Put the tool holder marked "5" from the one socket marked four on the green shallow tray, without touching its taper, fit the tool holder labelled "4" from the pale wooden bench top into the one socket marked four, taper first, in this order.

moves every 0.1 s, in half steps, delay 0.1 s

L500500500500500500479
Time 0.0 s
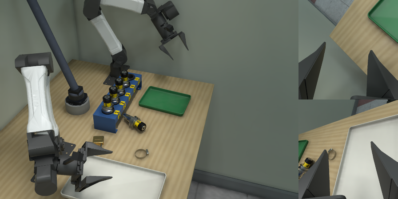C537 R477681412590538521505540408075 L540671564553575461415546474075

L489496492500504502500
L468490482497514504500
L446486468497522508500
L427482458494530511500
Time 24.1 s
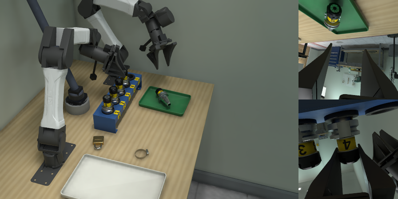C537 R480677538593535492511493599033 L520682554533574441584506554054

R505506495496500497500
R503510492494500499500
R501512494
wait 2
R501510492494500501510
hold
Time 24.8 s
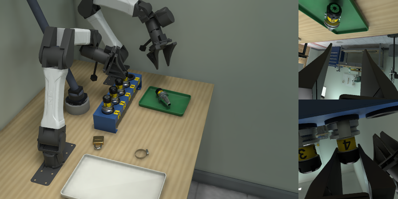C537 R480678538593536492511493599033 L520682554533574441584506554054

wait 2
R501498496498500500500
R498476498500500500500
R500452498
R500430500502500500500
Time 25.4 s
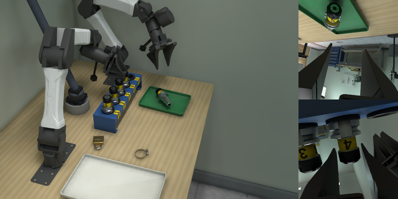C537 R479678538593536492510494599043 L520682554533574441584506554054

R500422502
R500420500502500500500
R498422500
R498434500
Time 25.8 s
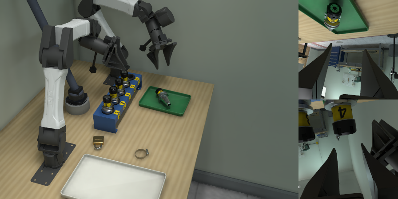C537 R480666538593536492511495599043 L520682554533574441584506554054

R498458498500500500500
R498482500
hold
hold
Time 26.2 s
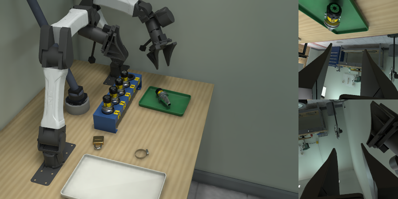C537 R480655537593536492510494599043 L520682554533574441584506554054

R499504506
hold
hold
hold
hold
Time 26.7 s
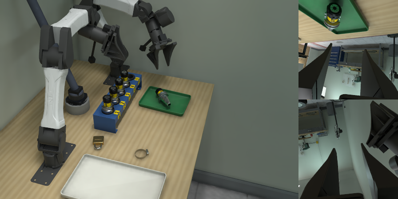C537 R480655537593536492510494599043 L520682554533574441584506554054

hold
hold
hold
hold
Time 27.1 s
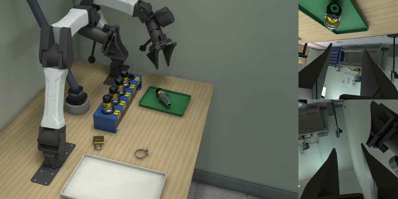C537 R480655537593536492510494599043 L520682554533574441584506554054

hold
hold
hold
hold
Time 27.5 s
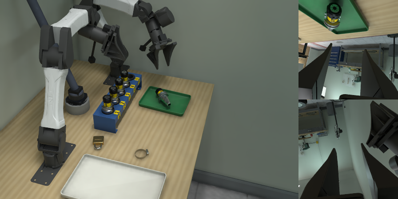C537 R480655537593536492510494599043 L520682554533574441584506554054

done
